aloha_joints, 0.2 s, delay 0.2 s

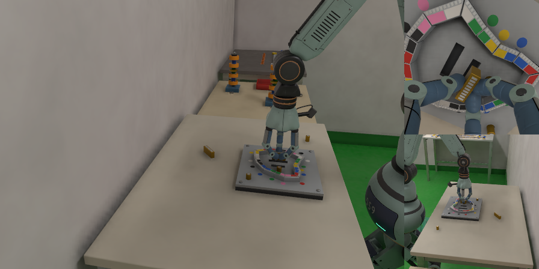R joints 12 6 131 -2 34 -86, 312 -85 59, -2 -5 -100, 26 96 -5, 7, tips 0 -17 146, 6 6 143, -7 6 143. Torso joints 231. Base. Camera 574 731 484, -5 -91 -40, -100 5 0
[0.217, 0.097, 2.287, -0.027, 0.597, -1.501, 0.05, 0.000, -0.017, 0.146, 0.006, 0.006, 0.143, -0.007, 0.006, 0.143, 0.231, 0.000, 0.000, 0.000]

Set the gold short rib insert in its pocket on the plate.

[0.215, 0.101, 2.287, -0.034, 0.595, -1.494, 0.00, 0.000, -0.004, 0.140, -0.003, -0.002, 0.137, 0.002, -0.001, 0.137, 0.231, 0.000, 0.000, 0.000]
